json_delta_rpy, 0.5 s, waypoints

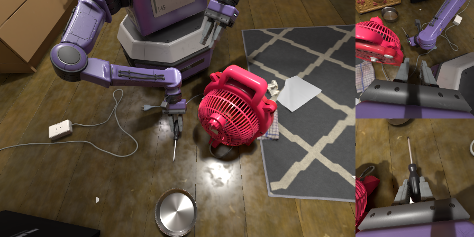R 476 -226 56, 53 -29 -80, -57 -82 -8, 28. L 373 -5 316, 19 -64 -74, -96 -28 0, 30. Camera 807 -334 720, -48 18 -86, 50 86 -10

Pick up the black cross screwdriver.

{"right": {"position": {"x": 34.2, "y": -77.9, "z": 75.8}, "rotation": {"roll": 9.2, "pitch": -22.5, "yaw": 27.7}, "grip": 0.00}, "left": {"position": {"x": -0.1, "y": 0.0, "z": 0.1}}}
